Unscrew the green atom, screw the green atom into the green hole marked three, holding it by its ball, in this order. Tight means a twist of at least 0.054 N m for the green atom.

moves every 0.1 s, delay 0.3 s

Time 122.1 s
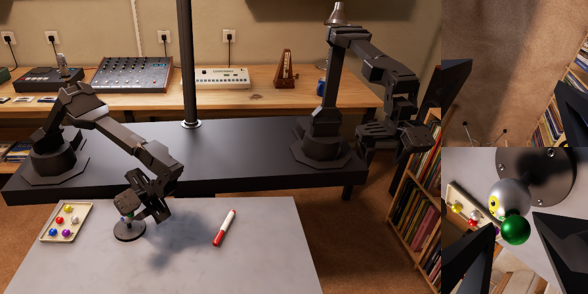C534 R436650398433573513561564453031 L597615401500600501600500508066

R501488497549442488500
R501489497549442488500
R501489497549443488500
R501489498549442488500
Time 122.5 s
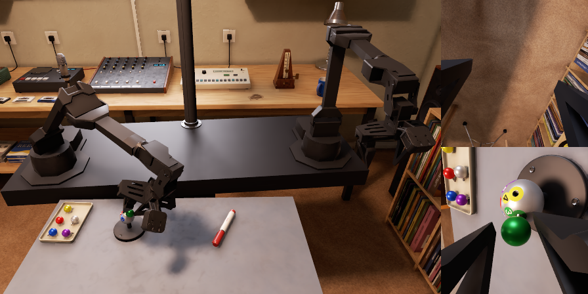C534 R436650398433573513573562528031 L597615401500600501600500508066

R501488498549442488500
R501488498550442488500
R501488498550442488500
R501488498550442488500
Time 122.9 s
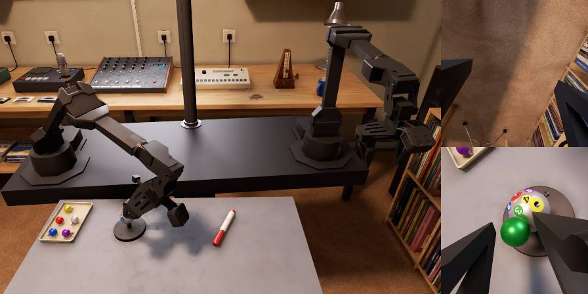C534 R436650398433574513537518591031 L597615401500600501600500508066

R501488497550442488500
R501488497550442488500
R501488497549442488500
R501488497549443488500
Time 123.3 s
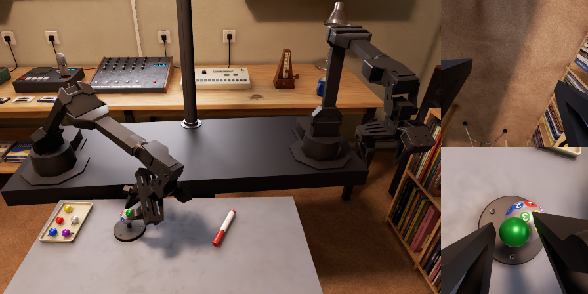C534 R436650398433574513465455582031 L597615401500600501600500508066

R502488498549442488500
R502488498550442488500
R502488498541452490500
R502488498525469493500
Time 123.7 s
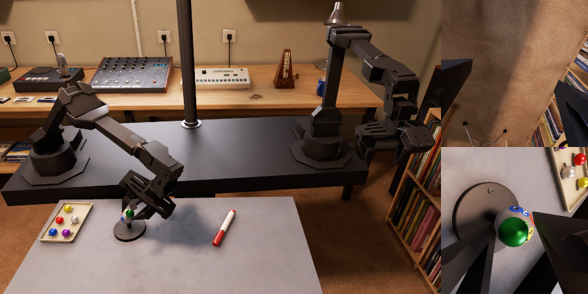C534 R436650398433574513427432509031 L597615401500600501600500508066

R502488498511486495500
hold
hold
R502488498499500497495
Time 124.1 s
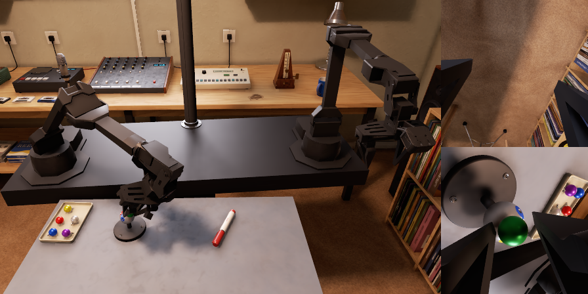C534 R436650398433573513436453439031 L597615401500600501600500508066

hold
R502488498498500498495
hold
R502488498498500498495
hold
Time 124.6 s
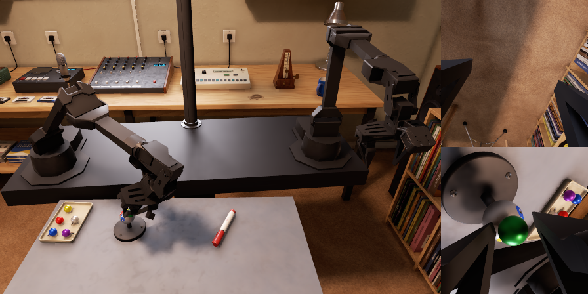C534 R436650398433574513438456435031 L597615401500600501600500508066

R501488497498500498495
hold
R501488497489510499495
R501488497474527502504
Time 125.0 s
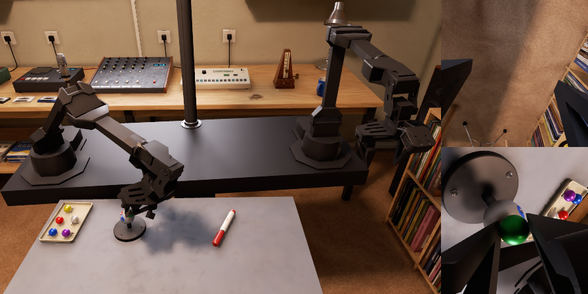C534 R436650398433574513439456435022 L597615401500600501600500508066

R501488497460543505500
R502488497451553507500
R502488497448556507500
R502488497447557507500
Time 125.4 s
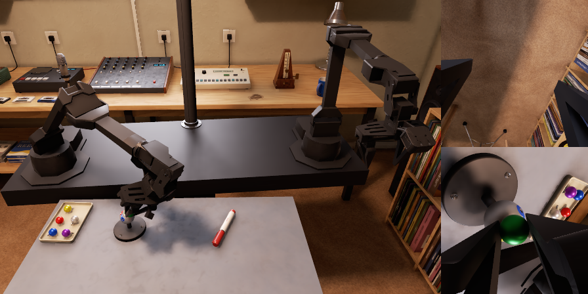C534 R436650398433574513434450445021 L597615401500600501600500508066

R501488496447557507500
R501488496447557507500
R501487496447558507500
R501487497447558508500
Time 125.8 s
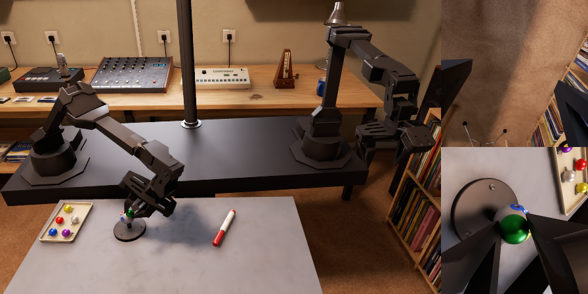C534 R437650399434574513429433522021 L597615401500600501600500508066

R501487497447558507500
R501487497448557507500
R501487497448557507500
R501487498448557507500
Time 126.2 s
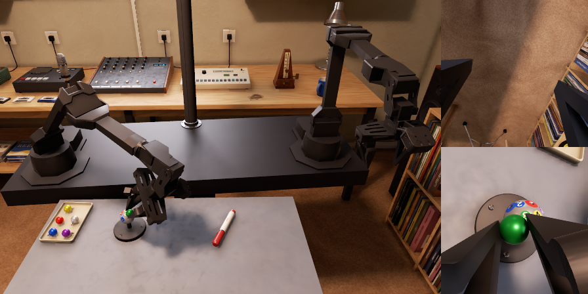C534 R437650398434574512473461588021 L597615401500600501600500508066

R501487498448558507500
R501488498448558507500
R501488498448558507500
R501487498448557507500
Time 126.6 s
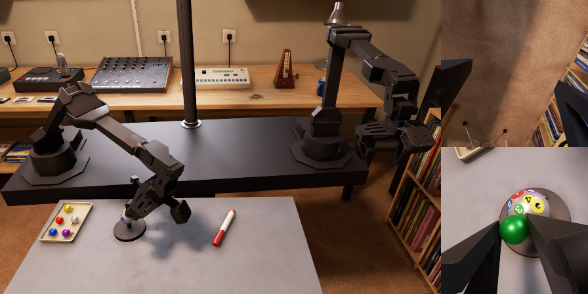C534 R437650398434574512535516592021 L597615401500600501600500508066

R501487498448558507500
R501487498448558507500
R501487498448558507500
R501487498448558507500
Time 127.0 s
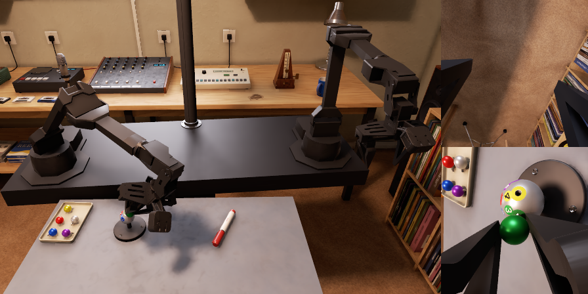C534 R437650398434574512573561532021 L597615401500600501600500508066

R501487498447558507500
R501487498447558507500
R501487498448558507500
R501487498448557507500
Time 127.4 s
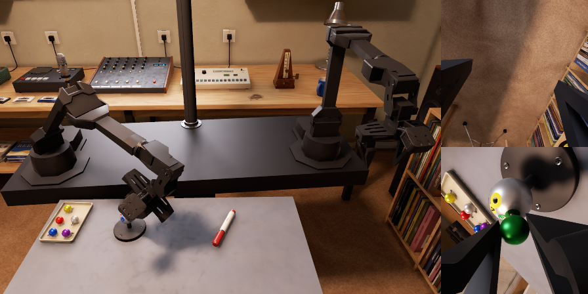C534 R436650398434574512560562449021 L597615401500600501600500508066

R501487498454551506500
R501488498464539504500
R501488498476525502510
hold
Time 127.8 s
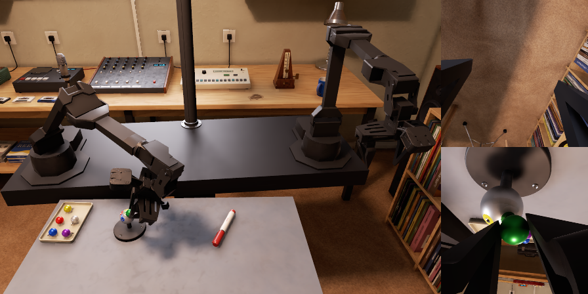C534 R436650398433574512504520402021 L597615401500600501600500508066

hold
hold
R501488498506491497500
R501488498522473494500
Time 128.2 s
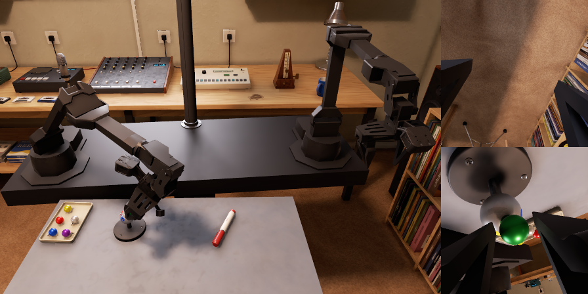C534 R436650398433574512471489405031 L597615401500600501600500508066

R500488498537456491500
R500488499546447490500
R501488499549444489500
R501488498550443489500
